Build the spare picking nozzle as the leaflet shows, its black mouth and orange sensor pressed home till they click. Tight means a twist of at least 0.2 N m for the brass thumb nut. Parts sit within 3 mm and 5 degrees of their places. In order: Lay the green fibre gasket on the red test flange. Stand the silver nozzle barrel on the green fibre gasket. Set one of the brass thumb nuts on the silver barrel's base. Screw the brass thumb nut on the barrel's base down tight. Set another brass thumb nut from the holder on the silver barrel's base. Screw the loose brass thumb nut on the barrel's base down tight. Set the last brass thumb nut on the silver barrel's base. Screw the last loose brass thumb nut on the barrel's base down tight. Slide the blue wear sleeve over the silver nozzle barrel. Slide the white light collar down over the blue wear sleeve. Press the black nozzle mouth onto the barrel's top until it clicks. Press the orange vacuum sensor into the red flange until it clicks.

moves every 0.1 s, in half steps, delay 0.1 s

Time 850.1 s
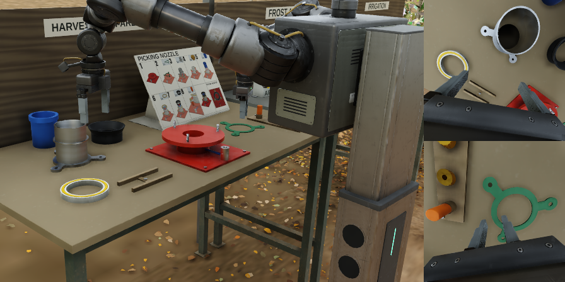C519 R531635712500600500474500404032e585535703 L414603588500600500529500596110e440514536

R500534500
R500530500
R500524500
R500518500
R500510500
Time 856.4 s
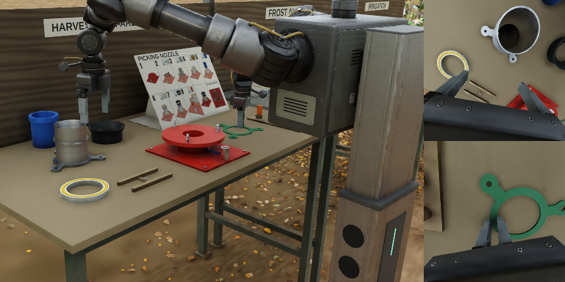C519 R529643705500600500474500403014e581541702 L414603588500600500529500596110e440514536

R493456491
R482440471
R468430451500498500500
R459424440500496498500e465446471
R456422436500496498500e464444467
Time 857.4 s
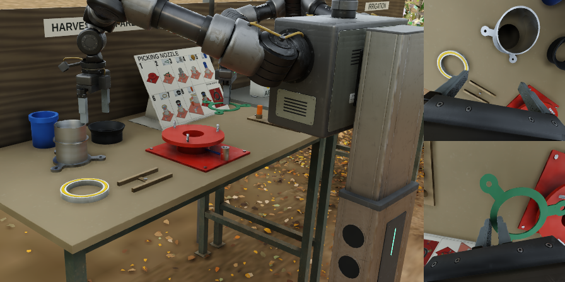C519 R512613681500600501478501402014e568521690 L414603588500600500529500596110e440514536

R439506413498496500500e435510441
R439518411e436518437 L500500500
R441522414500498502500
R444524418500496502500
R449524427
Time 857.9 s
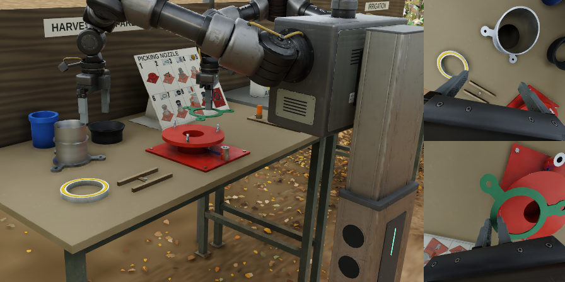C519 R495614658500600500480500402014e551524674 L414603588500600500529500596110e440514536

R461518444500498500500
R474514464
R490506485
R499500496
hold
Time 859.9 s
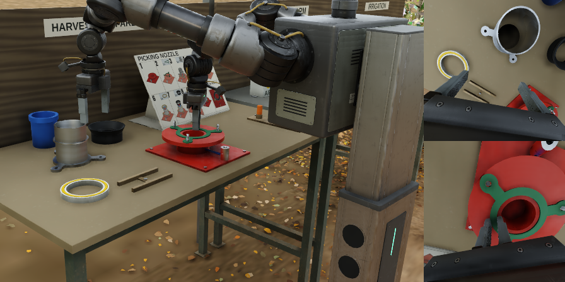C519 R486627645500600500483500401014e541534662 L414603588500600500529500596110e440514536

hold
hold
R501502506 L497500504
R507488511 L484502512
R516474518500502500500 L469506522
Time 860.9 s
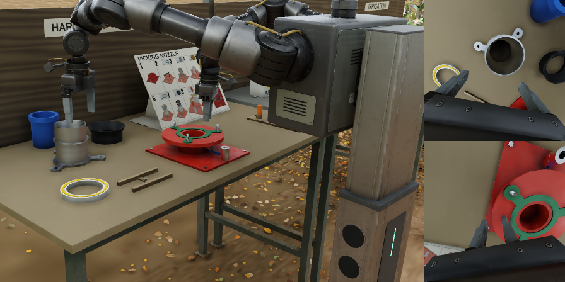C519 R497621657497600500479500402034e552528677 L400606597501600500529500596110e441521554

R575478574502508502500e582476567 L463506523
R575476574502508502500e583476559 L480502512
R577478575501508504500e588480556
R575478576499510504500e594480553
R575478576499510504500e595486547
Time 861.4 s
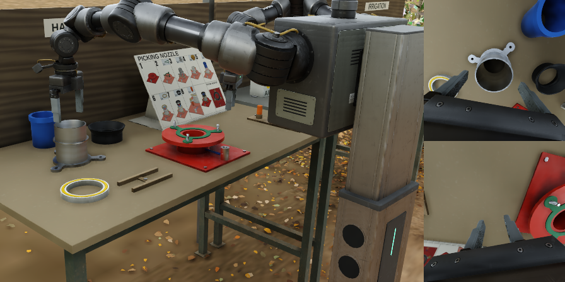C519 R518615677493600502471500404042e576523696 L391608603500600500529500596110e446530570

R575478578502508502500e596488541
R576480579502508502500e596490535
R577478577501508504500e595490527
R575478576501508504500
R575478576503508504500
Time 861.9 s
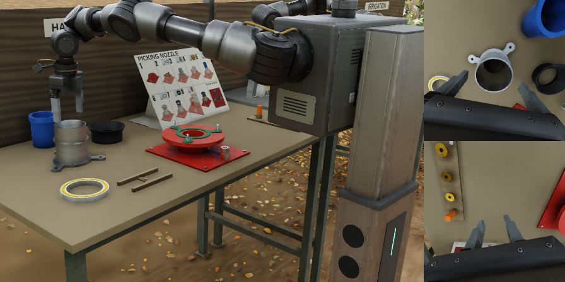C519 R538610698490599504464500407042e602520706 L391608603500600500529500596110e445529570

R575478576504510503500
R571480574502510502500
R564482567502508502500e572498501
R550486551502504502500e555496499
R532490532502504502500
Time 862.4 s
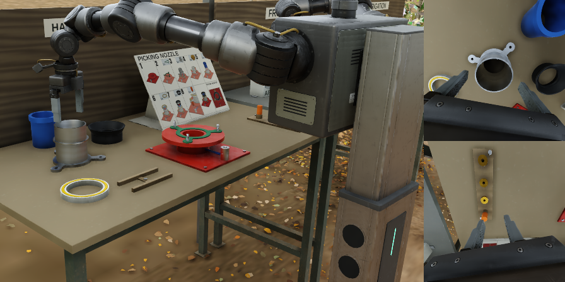C519 R557604717486599506457500410042e625520708 L391608603500600500529500596110e445529570

R514494516
R503498504
L500500500
hold
L500500500
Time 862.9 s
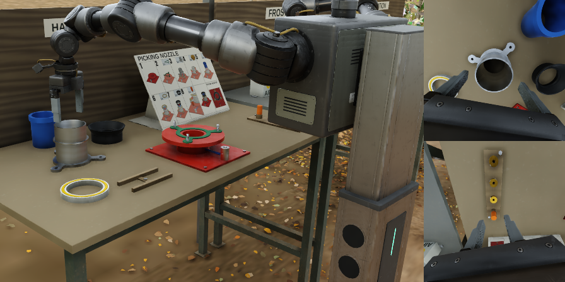C519 R562603722486599507455500411042e630519708 L391608603500600500529500596110e445529569

L502512498
L502526498500498500500
L500538498
L500542498e493528495
L502538500e494526497
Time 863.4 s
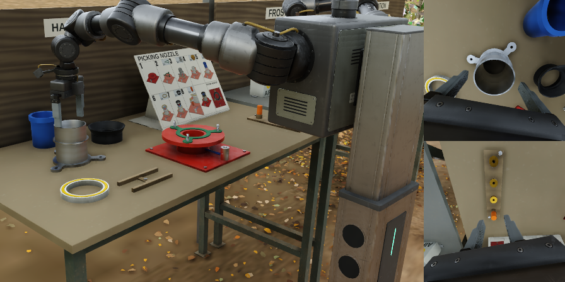C519 R562603722486599507455500411042e630519708 L391612603500600500529500596110e444532569

L502532500e494526499
L500524500
L500522498
L500512500
hold
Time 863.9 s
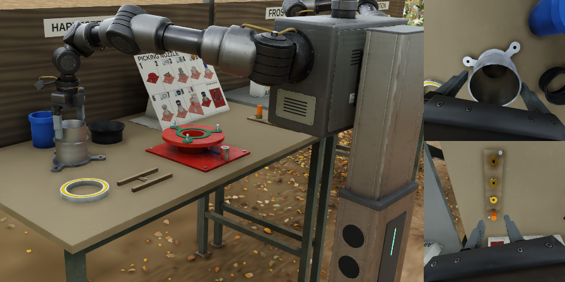C519 R562603722486599507455500411042e630520708 L391621603500600500529500596110e444538569

L500500500
L500500500500500500460
L500500500500500500460
L500500500500500500460
hold
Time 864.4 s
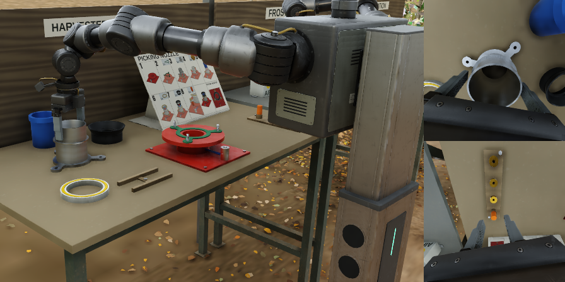C519 R562603722486599507455500411042e630520708 L391621603500600500529500596109e444538569

L500500500500500500460
L500500498500500500490
L500500498500500500490
L500500500500500500490
hold
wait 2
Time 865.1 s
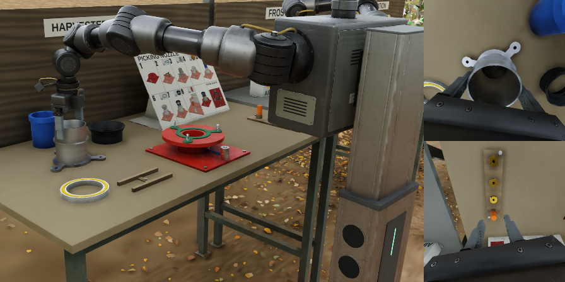C519 R562603722486599507455500411042e630520708 L391621603500600500529500596094e444538569

hold
L504482501
L512462504
L535442511502498500500
L560428520
L576422524500498500500
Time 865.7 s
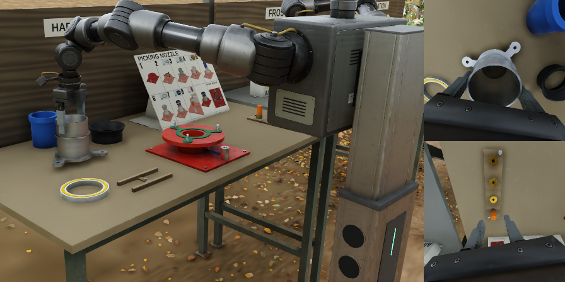C519 R561603722486599507455500411042e630520708 L394616604500600500528500596094e443533565

L581424527500496500500
L583428529e511432475
L585430529500496500500e518430484
L591438528e521436493
L597446531500496498500e521448497
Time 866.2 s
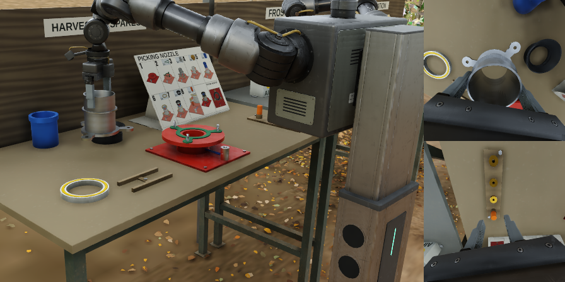C519 R561603722486599507455500411042e630520708 L415597611499600500525500597094e444515557

L601460533e524454505
L603476534500496498500e523464513
L605490534e518480518
L606500536500498500500e515492526
L606508536500496500500e515498536
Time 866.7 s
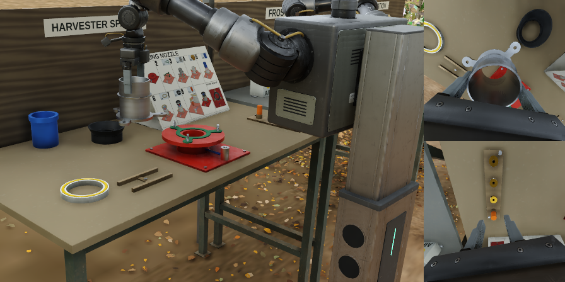C519 R562603722486599507455500411042e630520708 L441589619500600500522500598094e450505559

L605512534e517502541
L606516534500498498500e520504547
L603516534500498498500e524506551
L597516533500496498500e526506552
L587514528
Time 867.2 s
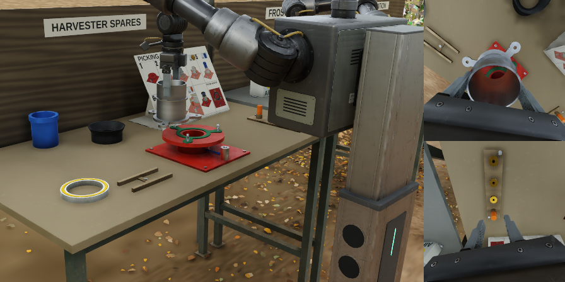C519 R561603722486599507455500411042e630520708 L469593628500600500519500598094e455506570

L566510521500498500500
L545506512
L522502505
hold
hold
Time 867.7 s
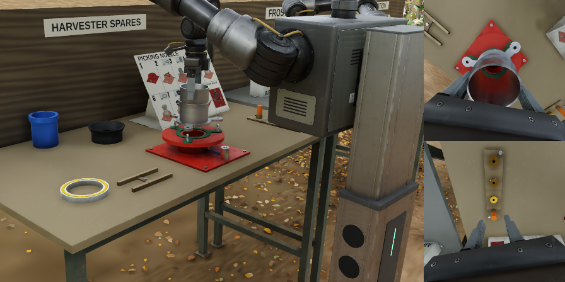C519 R562603722486599507455500411042e630520708 L484596633500600500517500599094e460508580

hold
L501506496
L501514494500498502500
L501516494
L500514498
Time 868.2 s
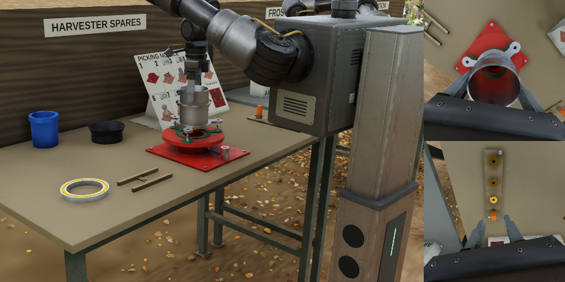C519 R562603722486599507455500411042e630520708 L484598633499600500517500599094e459509580

L500518500
L500520500
L500520498
L502516498
L500508498
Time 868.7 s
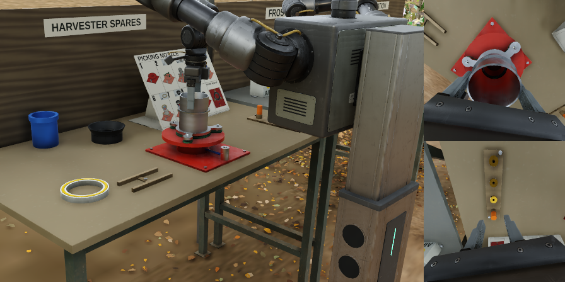C519 R562603722486599507455500411042e630520708 L484604632499600500516500599094e458513581

L500500500
hold
hold
L500502498500500500516
hold
hold
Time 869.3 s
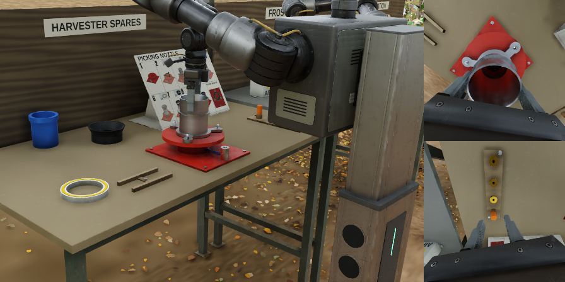C519 R562603722486599507455500411042e630520708 L484605632500600500517500599094e458514581

L500500500
R500510500 L500490500
R498526500502500502500 L500472500
R498550500503500506500 L498452498500498500500
R498574502504500513500 L495434493500496500500e509450475
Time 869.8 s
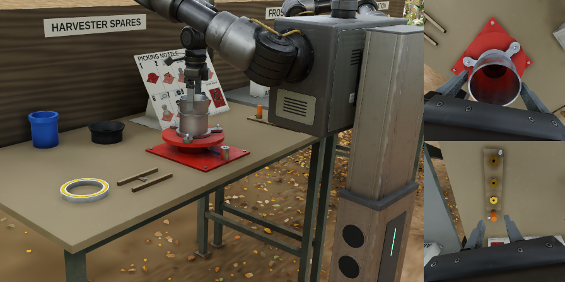C519 R561605722485599508455500411042e630521709 L484603632500600500517500599110e458512581

R500590502506500515500 L479432479500488498500e506436456
R498590502508500515500 L455442458499478494500e487450432
R496576499507500511500 L433460441499472492500e466476417
R496556499505500509500 L422480431501470490500
R496532499 L419498429501470492460
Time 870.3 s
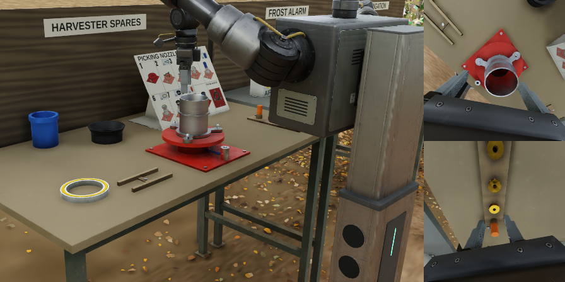C519 R561627722475596513455500411042e634535711 L476588625503600500502500600110e456501567

L422514429499470492460
L426528434501470492460
L429540438501470492460e465538425
L433548443501470492460e472538434
L438552448503472494464
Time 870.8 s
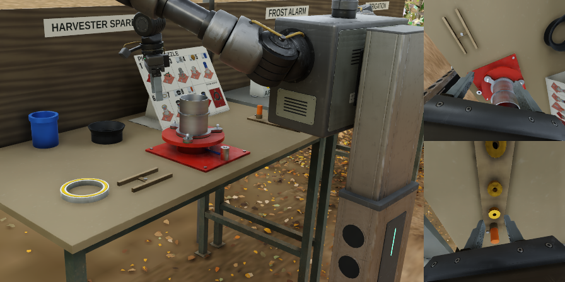C519 R561631722473595514455500411042e635538711 L455592607511599503474500597078e444508544

L453546458503478496500
L469532472500486498500
L482518486500492498500
hold
L500502500
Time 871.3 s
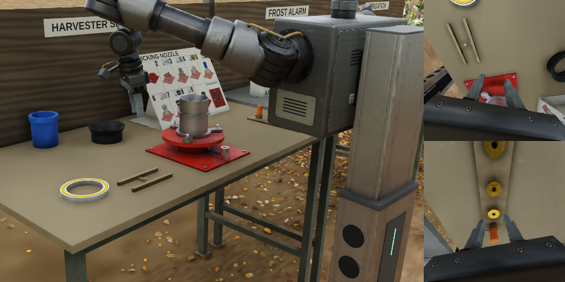C519 R561631722473595514455500411042e635538711 L444603597514599507458500591042e439517533

hold
hold
R498518500 L500498500
R496536499e490514503
R498540500e488514502
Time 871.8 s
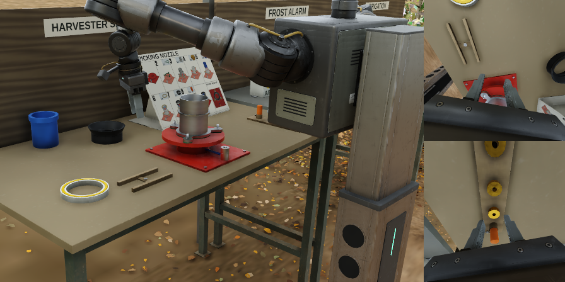C519 R560632722473595514455500411042e635539711 L444603597514599507458500591042e439517533

R500534500
R500520500
hold
hold
R500498498500500500460
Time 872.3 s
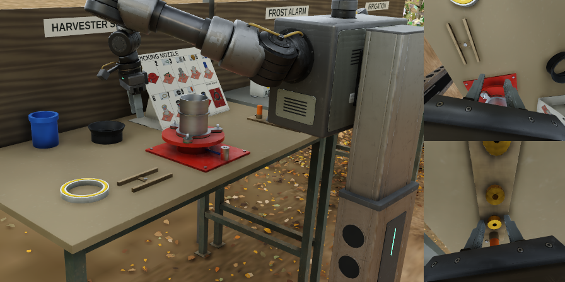C519 R560639722473595514455500411042e632542712 L444603597514599507458500591042e439517533

R500500500500500500460
R500500500500500500460
hold
hold
R502498500500500500468
hold
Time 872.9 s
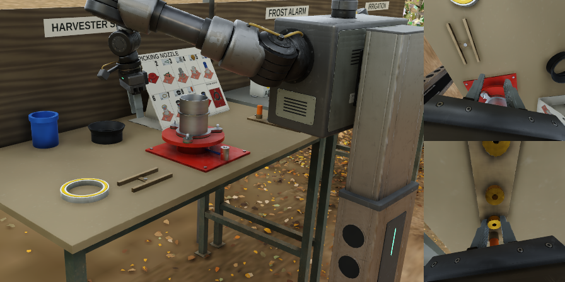C519 R560639722473595514455500411026e632542712 L444603597514599507458500591042e439517533

R500500500
hold
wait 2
R500482498
R497462496500496500500
R485448478500488500500
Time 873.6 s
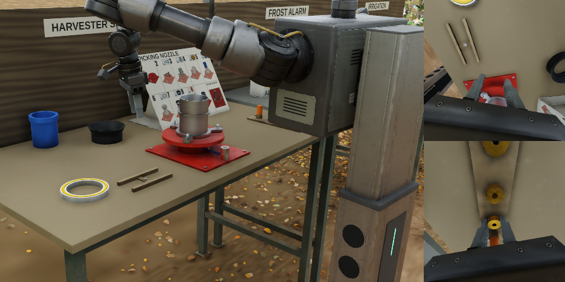C519 R560637722472595514455500411025e633541712 L444603597514599507458500591042e439517533

R471444456500476500500
R460442438500468500500
R454442432500464500500e464456495
R451442429500462498500e454454494
R451444429500462498500e452460494
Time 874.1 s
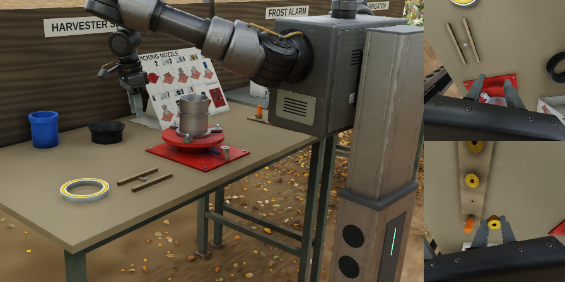C519 R551622708470595507479500402025e629533711 L444603597514599507458500591042e439517533

R451450427498462500500e454468494
R451458425498462500500e447468491
R450466423500462500500e439472488
R450474421500462500500e435476486
R446484418498462500500
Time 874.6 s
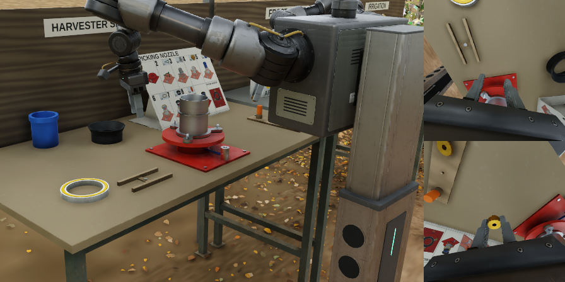C519 R537611689470595496514501401025e615523709 L444603597514599507458500591042e439517533

R446492416500462498500
R446502416500462498500
R444508416500462500500
R444512416500462500500e415502469
R446514416500462500500e414500463
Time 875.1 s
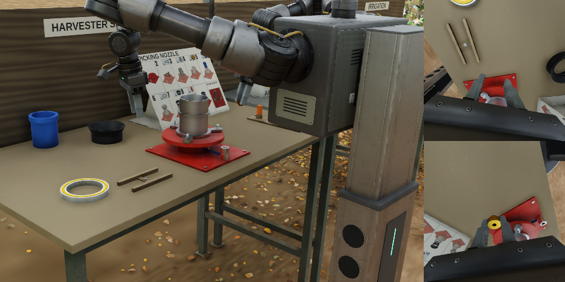C519 R523610667475596486548500412025e594522704 L444603597514599507458500591042e439517533

R446516416500462500500e415506459
R446516416500464500500e417514457
R450518421500464500500e421512453
R455516430500468500500e430512452
R467512447500476500500e450508463
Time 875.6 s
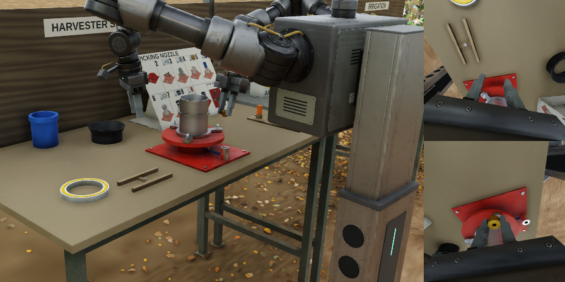C519 R508615645482596479575500434025e571523693 L444603597514599507458500591042e439517533

R478508465500484500500
R490502485
R499500496500498502500
hold
hold
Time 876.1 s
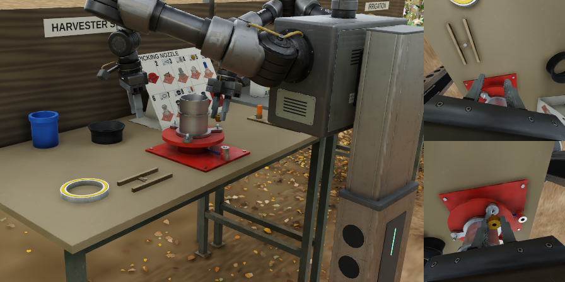C519 R504617639483596477581500441025e563525687 L444603597514599507458500591042e439517533

R498508502498500500500
R497514504496500501500
R497516504
R500516502
R502516500
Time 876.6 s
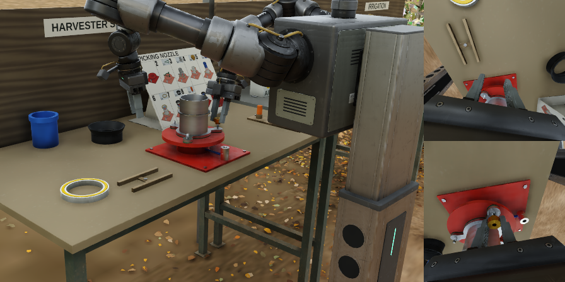C519 R504619639483595475581500441025e563527688 L444603597514599507458500591042e439517533

R502516498500502500500
R500512500500516500500
R500506502500530500500
R500502502500536500500
R500502502500534500500
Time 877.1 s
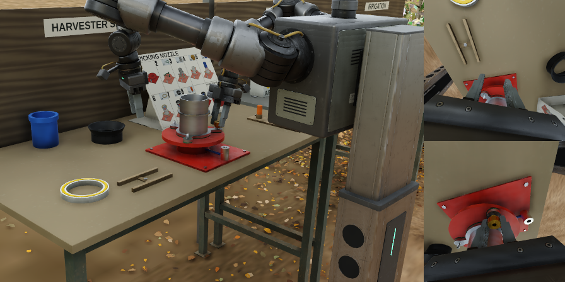C519 R504622639479595478572500430025e563530689 L444603597514599507458500591042e439517533

R500502500500524500500e500498500
R500502500
hold
hold
R500502500500500500510
R500502500500500500505
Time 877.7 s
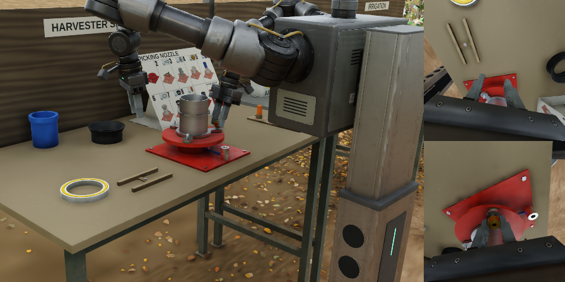C519 R504622639476595481562500421025e563530689 L444603597514599507458500591042e439517533

hold
hold
R509498505
R524496515
R525496521
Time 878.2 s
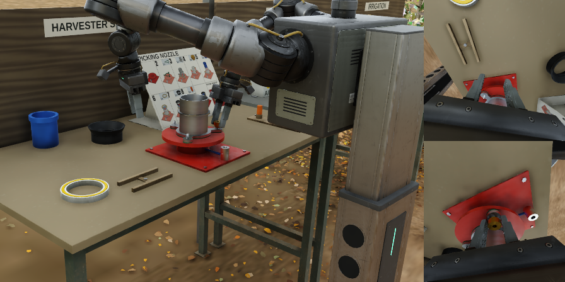C519 R505622640476595481562500421030e564531689 L443603597514599507458500591042e439517533

R510498519
R482500500
R455500472
R453498462500500502500
R476500471
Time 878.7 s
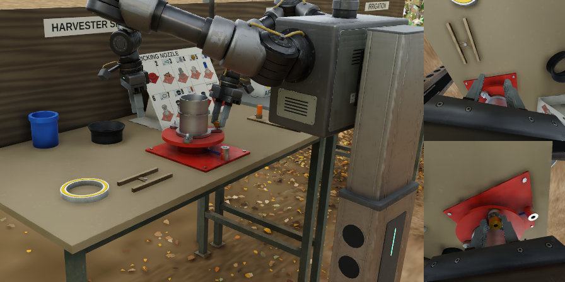C519 R503622639477595481562499422031e564531689 L444603597514599507458500591042e439517533

R513502494e504496503
R547500526e535488527
R549498539e542494534
R522498529
R483500504
